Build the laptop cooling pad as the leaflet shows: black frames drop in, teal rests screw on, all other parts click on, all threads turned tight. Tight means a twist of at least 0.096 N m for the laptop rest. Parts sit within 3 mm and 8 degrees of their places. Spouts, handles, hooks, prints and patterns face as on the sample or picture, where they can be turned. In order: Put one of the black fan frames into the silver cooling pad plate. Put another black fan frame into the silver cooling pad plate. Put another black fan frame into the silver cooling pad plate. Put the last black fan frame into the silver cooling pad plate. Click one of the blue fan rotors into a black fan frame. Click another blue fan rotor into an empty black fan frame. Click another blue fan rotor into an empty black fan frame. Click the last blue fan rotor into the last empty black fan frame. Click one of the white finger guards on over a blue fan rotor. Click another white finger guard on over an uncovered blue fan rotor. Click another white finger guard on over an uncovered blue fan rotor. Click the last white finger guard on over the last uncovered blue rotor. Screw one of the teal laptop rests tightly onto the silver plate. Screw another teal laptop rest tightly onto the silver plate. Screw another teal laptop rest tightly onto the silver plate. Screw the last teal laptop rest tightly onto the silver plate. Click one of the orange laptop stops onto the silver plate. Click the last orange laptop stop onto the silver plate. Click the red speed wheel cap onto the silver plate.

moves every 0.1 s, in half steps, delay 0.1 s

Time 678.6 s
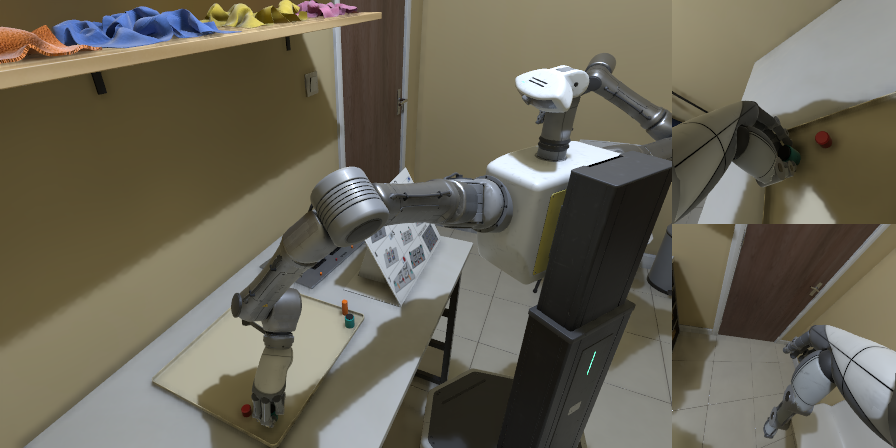C529 R697614623500600500455500589104t509490633i525612635m507613635r489613631e762614552 L455697397500600500517500598020t516468634i526431635m507432635r489457566e502576399

Lt500490497r500499497
Lt500490497r500499497
Lt500491498i499504499
L502496500t500491498r500499498
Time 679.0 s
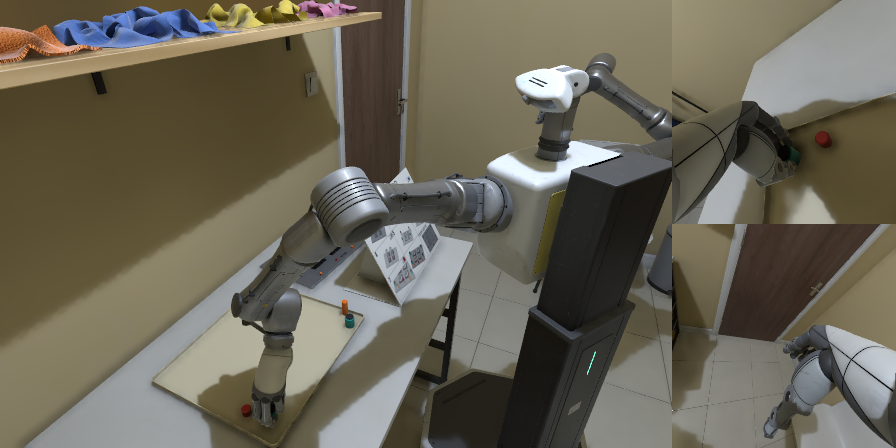C529 R697614623500600500455500589104t509490633i525612635m507613635r489613631e762614552 L455697397500600500517500599020t516467633i526431635m507431635r489455563e502576399

L502482502t500491498r500499498
L500468508t500490497
L498458528t500490497r500499499
L494456550500502500500t500490497r500499500
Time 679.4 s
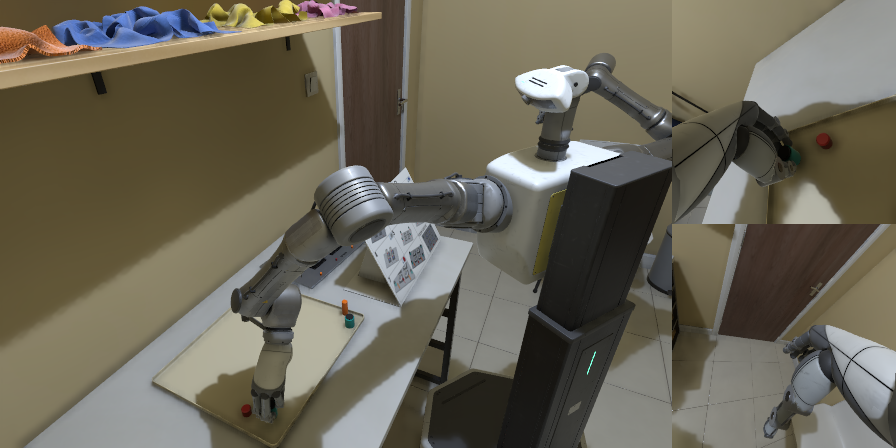C529 R697614623500600500455500589104t509490633i525612635m507613635r489613631e762614552 L455693398500600500517500598020t516468634i525431635m507432635r489454560e504574397

L490464574500504500500t500489497i499505499m500507498e494502504
L486474594500506500500t500487497i499506499e478510516
L484482604500508500500t500485496i499507498m500508497e464514528
L486490604500508500500t500485496e456516538
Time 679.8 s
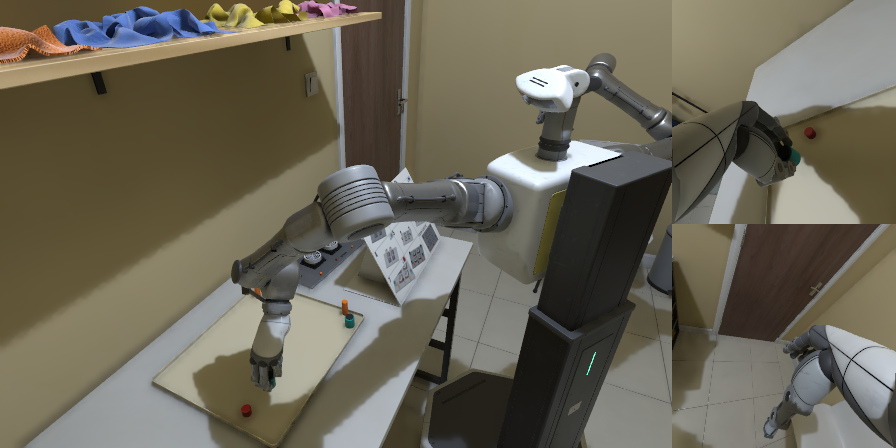C529 R697614623500600500455500589104t509490633i525612635m507613635r489613631e762614551 L453685413500600500520500598020t516467633i525431635m507432635r489453560e503574398

L486494604500508500500t500487496i499506498e452518544
L486496604500508500500t500490498i499505499m500507498
L486498604502508500500t500490498
L488500604502508500500t500490497
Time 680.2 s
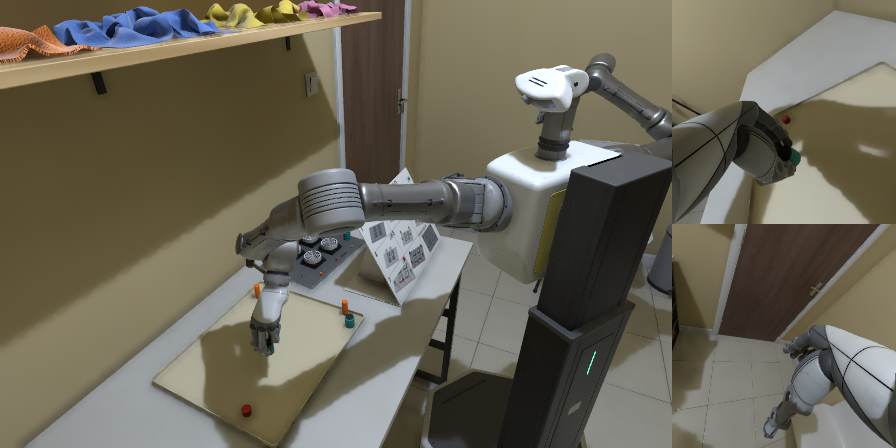C529 R697614623500600500455500589104t509490633i525612635m507613635r489613631e762614552 L450684436500600499526501597020t516467634i525431635m507432635r489453560e493578408

L488500602500510500500t500488497
L486498602500510500500t500489497i500504499
L486498602502508500500t500489497
L486500604502508500500t500488497
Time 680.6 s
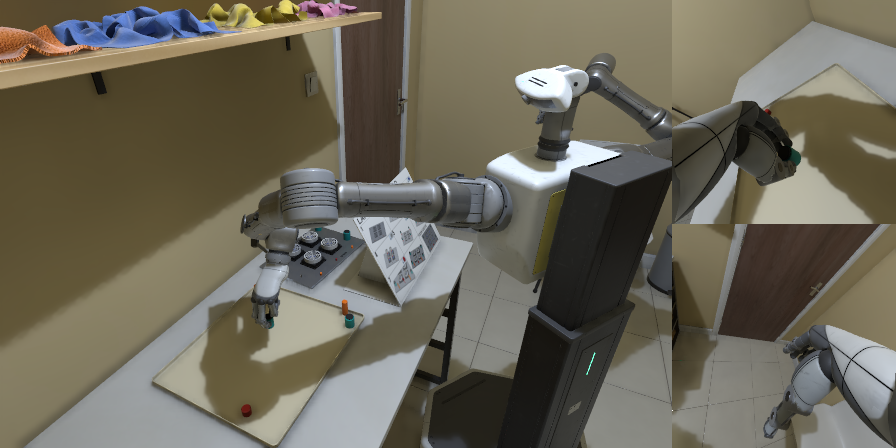C529 R697614623500600500455500589104t509490633i525612635m507613635r489613631e762614551 L447684459500600499532501595020t516468634i525431635m507432636r489453560e483582422

L486500604500510500500t500486496i499506498m499508497
L488498602500510502500t500485495
L488498602502510502500t500484495i499507498m499509496e476512582
L486498602502510500500t500484495
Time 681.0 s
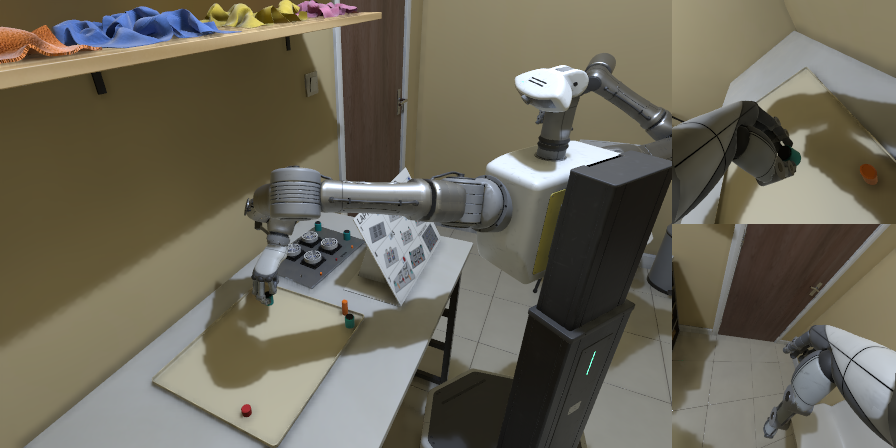C529 R697614623500600500455500589104t509490633i525612635m507613635r489613631e762614551 L444684482500600499539501592019t516468634i526432635m507432636r489453560e476588438

L486496604500508500500t500485495
L486500602500508502500t500485495
L486500602502508502500t500485495
L488500602502508500500t500484495
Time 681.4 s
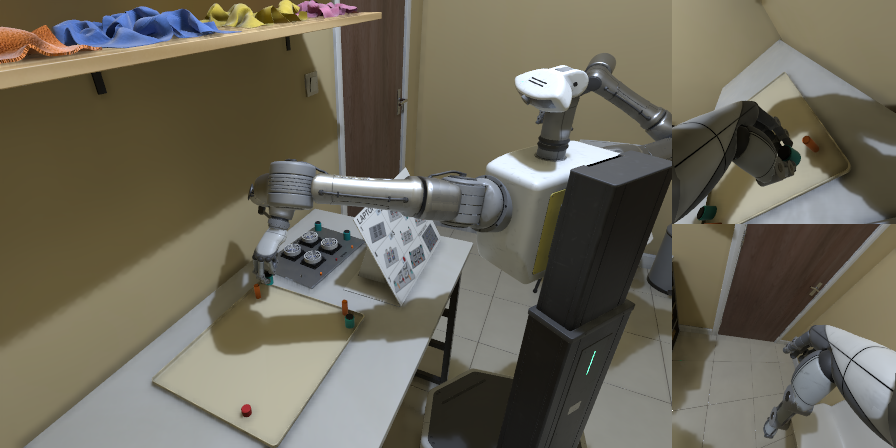C529 R697614623500600500455500589104t509490633i525612635m507613635r489613631e762614551 L440684505500600499545501590019t516467634i526432635m506432635r489453560e472591458

L488502602502508500500t500484495
L486506600500508502500t500484496
L488510590500506502500t500485496
L490512576502504502500t500484496
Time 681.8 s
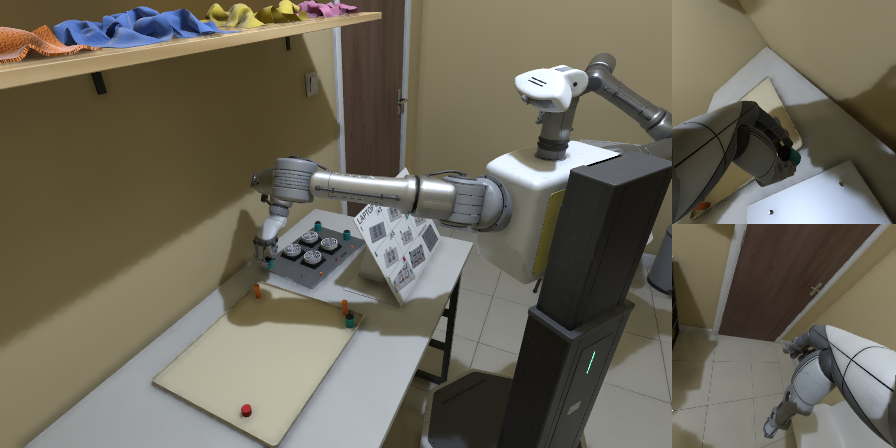C529 R697614623500600500455500589104t509490633i525612635m507613635r489613631e762615551 L437685528501600499550500587019t516467634i526432635m506432635r489453560e472597477

L492516556t500484495
L494518538502502502500t500484495
L496518520t500484495
L498516506t500487496i499505498m500507497
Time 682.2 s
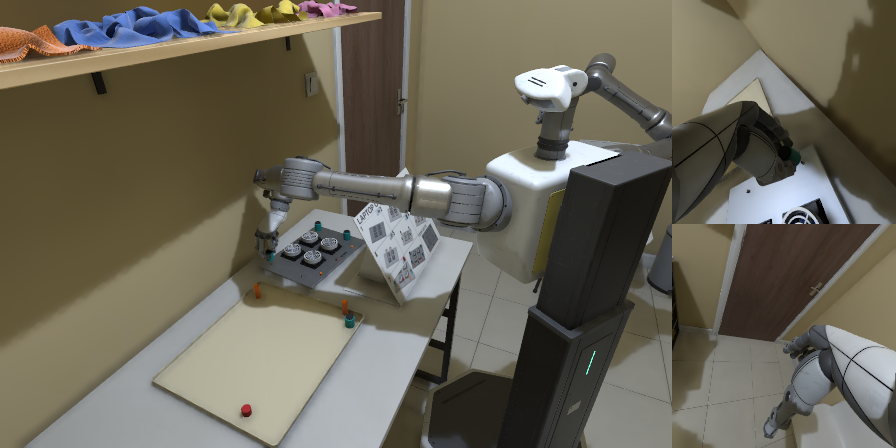C529 R697614623500600500455500589104t509490633i525612635m507613635r489613631e762615551 L436689542500600499551500586019t516467634i526432635m506432635r489453560e475602490

L500510498t499490497i499504499m500506498
L500504496t499490497
L500502498t499489497
Lt499489497
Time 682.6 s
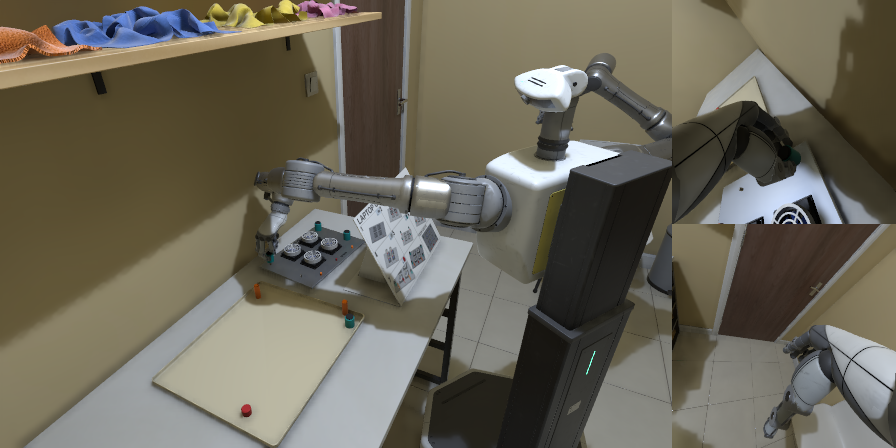C529 R697614623500600500455500589104t509490633i525612635m507613635r489613631e762615551 L435691543500600500552500586020t516468634i526431635m507432636r489453560e475604492

Lt499489497
Lt499489497
Lt499489497
Lt499489497
L500496496t499489497
Lt499489497
Lt499489497
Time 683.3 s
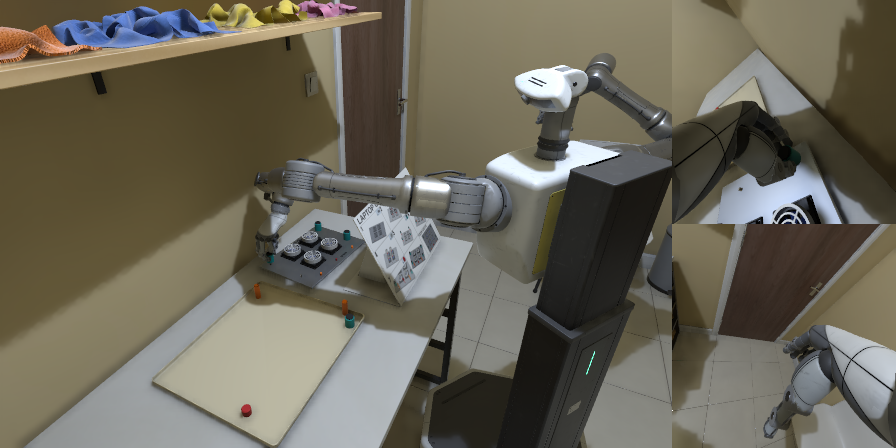C529 R697614623500600500455500589104t509490633i525612635m507613635r489613631e762615551 L435692543500600500552500586020t516468634i526431635m507432636r489453560e475604492

Lt499489497
Lt499489497
Lt499489497
L500500498t499489497
L502502496t499489497
L502506496t499490497
L500508496t499490497m500507497
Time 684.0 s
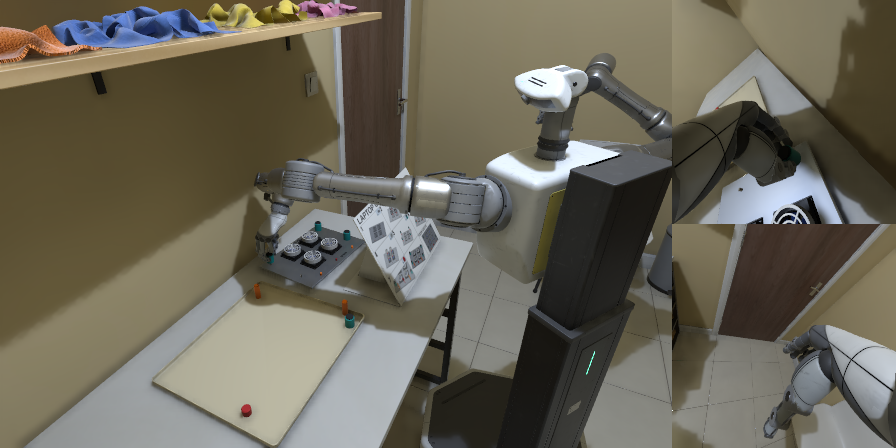C529 R697614623500600500455500589104t509490633i525612635m507613635r489613631e762615551 L435692543500600500552500586020t516468634i526431635m507432636r489453560e475604492

L500508496t499489497
L500506498t499489497
L500506498t499489498
L502504498t499489498
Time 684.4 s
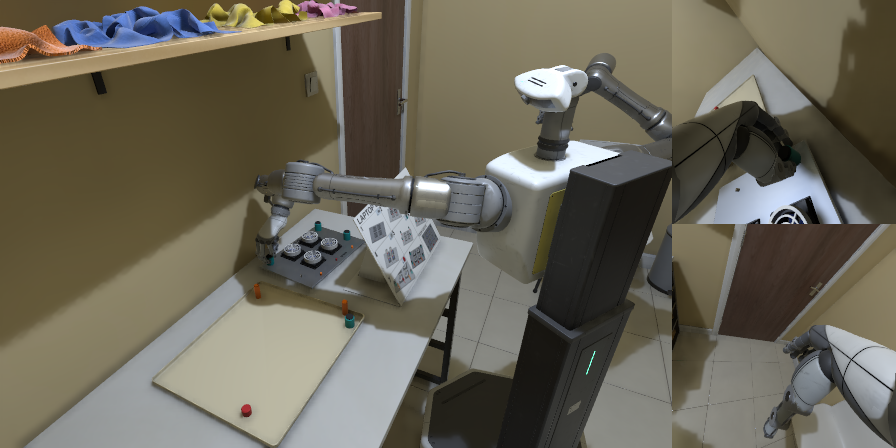C529 R697614623500600500455500589104t509490633i525612635m507613635r489613631e762615551 L435694543500600500552500586020t516468634i526431635m507432635r489453560e475605492

L502502498t499488497i499505499
Lt499486496i499506498m500507497
L502504498t499485495i499507498m500508497
Lt499484495
Lt499485495
Lt499485496
Lt499485496
L500504498500516500500t499485496
L500504498500544500500t499485496
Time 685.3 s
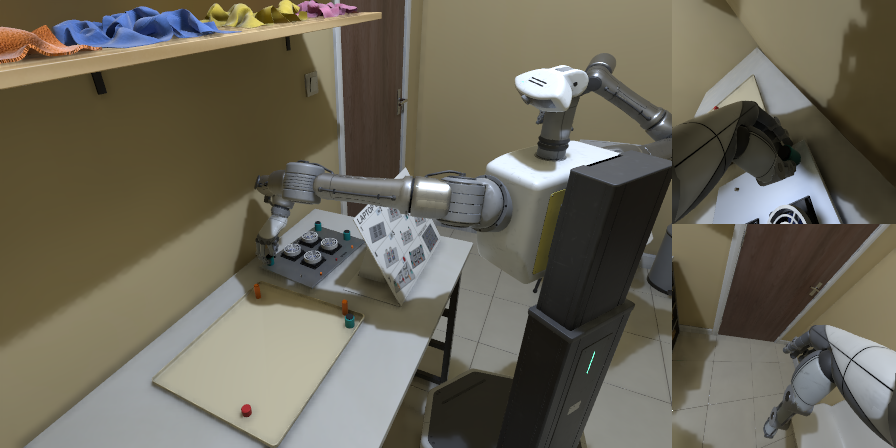C529 R697614623500600500455500589104t509490633i525612635m507613635r489613631e762615551 L435694543500600500551500586019t516467634i526432635m507432635r489453560e475606492

L500502496500570500500t499485496e490468460
L500504498500588500500t499485496
L500504498500598500500t499484495
L500504498500600498500t499484495
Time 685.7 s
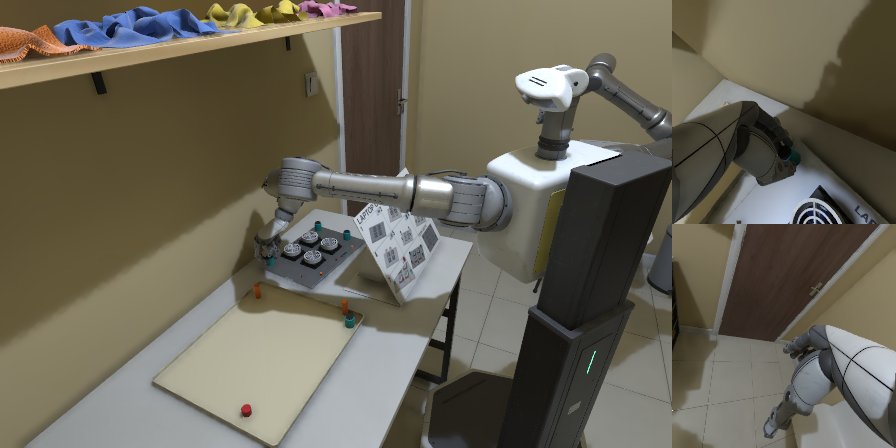C529 R697614623500600500455500589104t509490633i525612635m507613635r489613631e762614551 L435694542500600500585500553019t516467634i526432635m507432635r489453560e473599483

L500504498500600498500t499484495
L500504498502602500500t499484495
L500504498502600500500t499485496
L502504498502594498500t499484495e502490446
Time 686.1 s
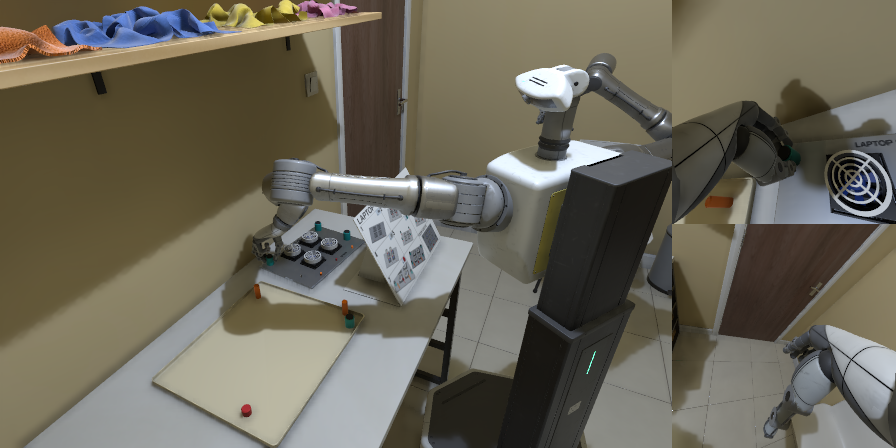C529 R697614623500600500455500589104t509490633i525612635m507613635r489613631e762614551 L435694542500600499598500480019t516468634i526432635m507432635r489453560e471594466

L504504498502586498500t499484495
L504504498502570498500t499485496
L502504500502554500500t499485496
L502504500502532500500t499485496
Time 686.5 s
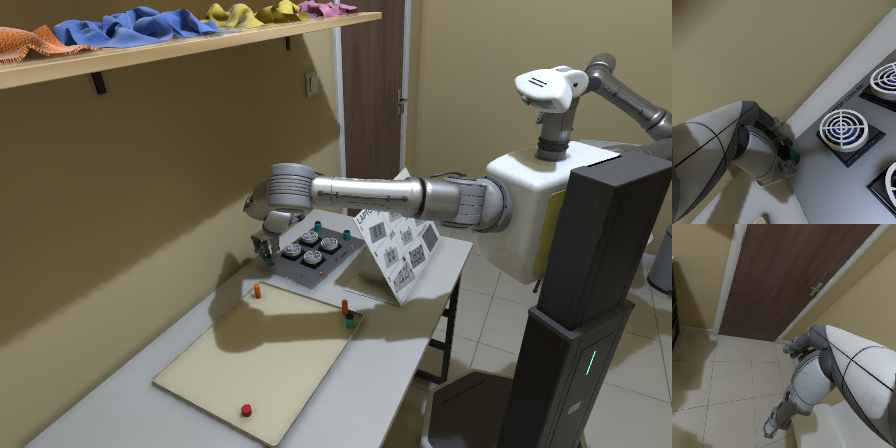C529 R697614623500600500455500589104t509490633i525612635m507613635r489613631e762615552 L435694542500600499567499426019t516467634i526431635m507432635r489453560e472593456

L502502500t499484495
Lt499484495
Lt499484495
Lt499487497i499505499m500506498
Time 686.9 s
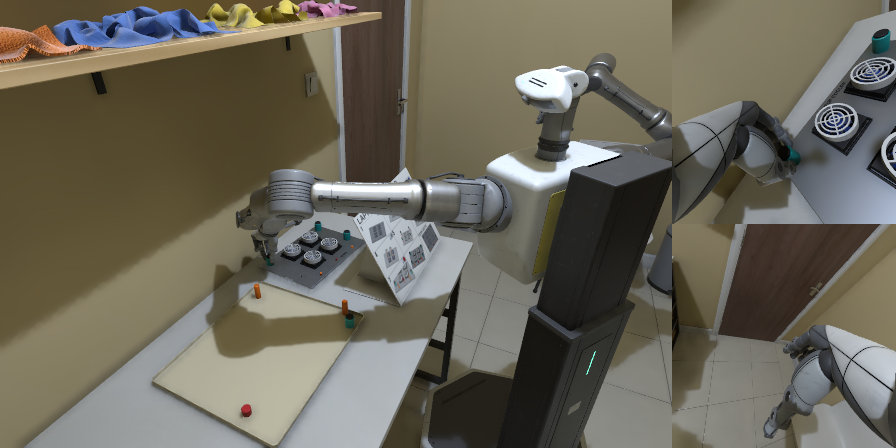C529 R697614623500600500455500589104t509490633i525612635m507613635r489613631e762615551 L435694542500600499556500417019t516468634i526432635m507433635r489453560e472596454

Lt500495499i500502499m500503499
Lt500501500i500499500m500499500
L502500498
L504498498500498500500t500501500i500499500m500499500
L504498500500482500500i500499500m500499500
L504498498500462498500t500502500i500497500m500497500
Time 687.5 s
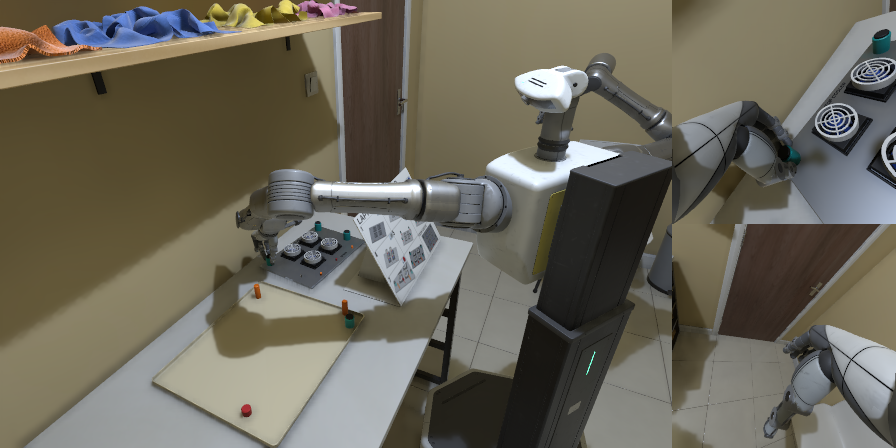C529 R697614623500600500455500589104t509490633i525612635m507613635r489613631e762615551 L435694542500600500557500418023t515470634i526430635m507431635r489453560e472595454

L504498500500444500500t499504500i500496500m500496500e500488528
L500498500500424502500t500503500m500496500
L496496498498408502500i500499500
L498496500498404502500r500501502
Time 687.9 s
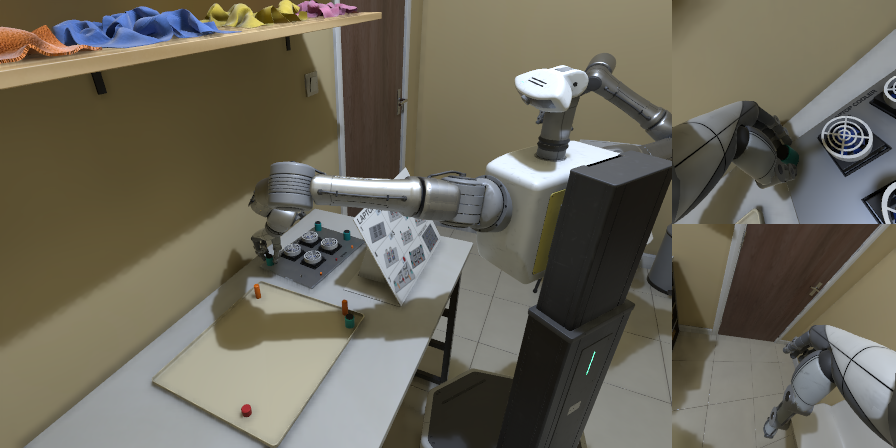C529 R697614623500600500455500589104t509490633i525612635m507613635r489613631e762614551 L436694542501600500585499447030t515473634i526427635m507427635r489453560e472593459

L500498500498404502500i500499500r500502505
L502498500498404502500t500501500r500501506
L502498500498404502500r500501506
L502498500498404502500r500501506
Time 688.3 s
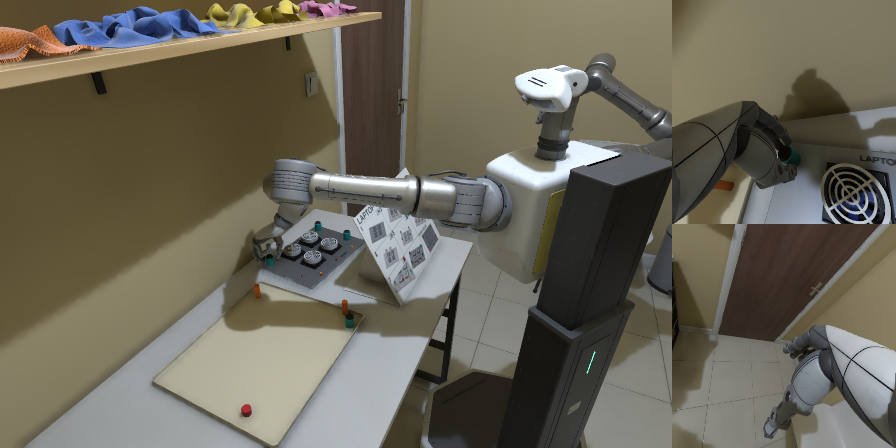C529 R697614623500600500455500589104t509490633i525612635m507613635r489613631e762614551 L435694542501600501599499516031t515473634i526426635m507425635r489455564e472596473

L502498498498410500500
L502498498498424500500r500501503
L502498498498446500500
L502498498500474500500
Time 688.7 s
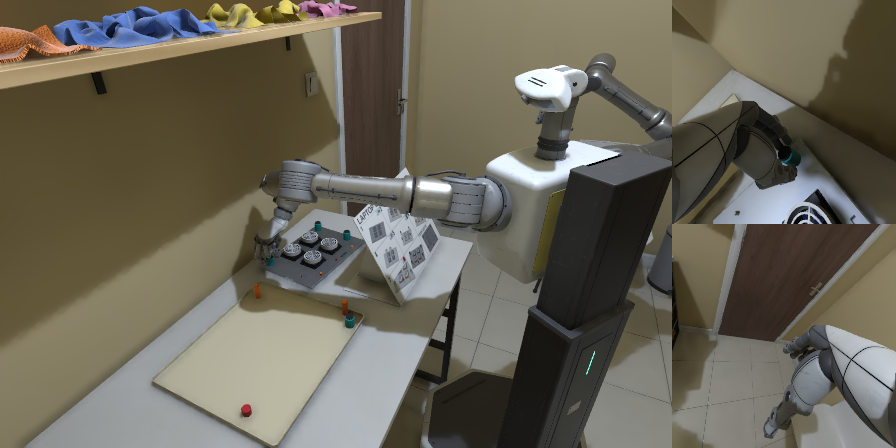C529 R697614623500600500455500589104t509490633i525612635m507613635r489613631e762615551 L435694542500600500568500573032t515473634i526425635m507425635r489456570e474603487

L500498498500492500500
hold
hold
hold
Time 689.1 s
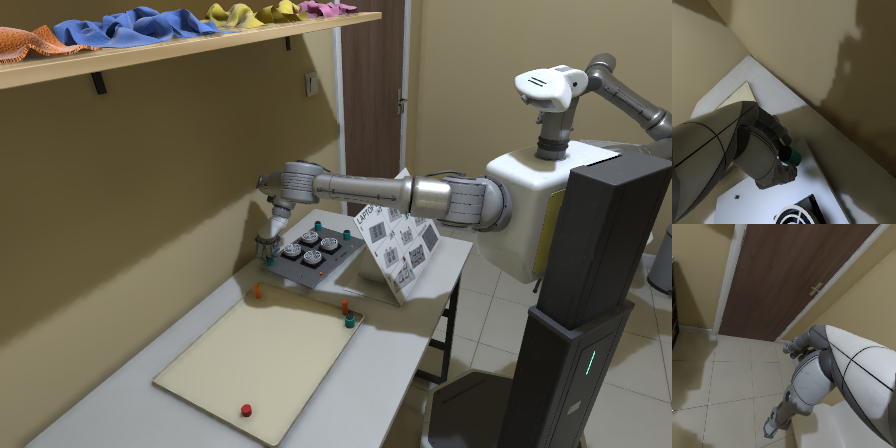C529 R697614623500600500455500589104t509490633i525612635m507613635r489613631e762615551 L435694542500600500559500581032t515473634i526425635m507425635r489456571e474604490

L500500500m500501500
Lt501496500i500503500m500505500
L500498500i500507500
Lt501496500i500506500m500505500
L500498498t501497500m500505500
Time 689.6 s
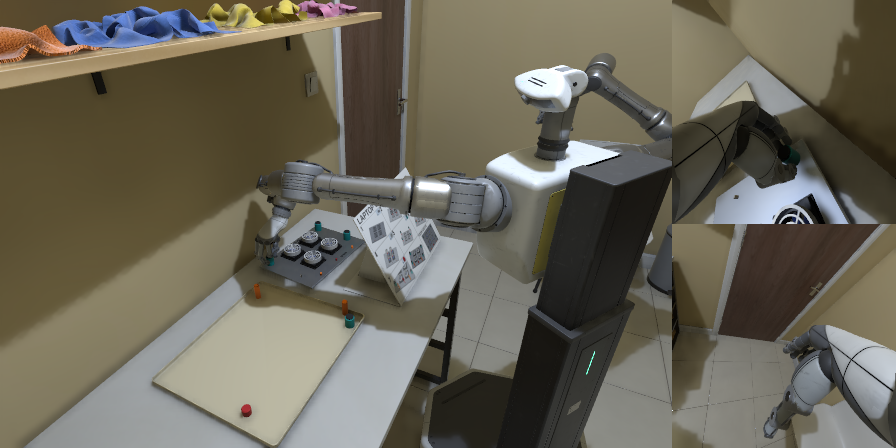C529 R697614623500600500455500589104t509490633i525612635m507613635r489613631e762615551 L435694543500600500559500581026t515471634i526428635m507429635r489456571e474605490

Lt500497500i500499500m500500499
L500498498500508500500t500501500i499500500m500501499
L502498500500518500500t500494498i499503499m499504498
L500498498500536500500t501489497i499507499m499508498r500500497
